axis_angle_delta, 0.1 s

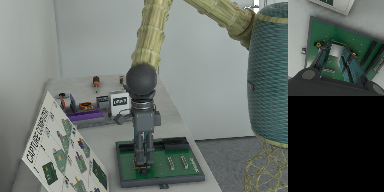R 636 328 50, 0 0 -100, 0 -100 0, 35. Camera 766 1522 626, -11 -94 -31, -99 12 -3

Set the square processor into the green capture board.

position: 0.0 0.0 -0.5; rotation: -0.02 -0.99 0.13 0.1; gripper: 0.0
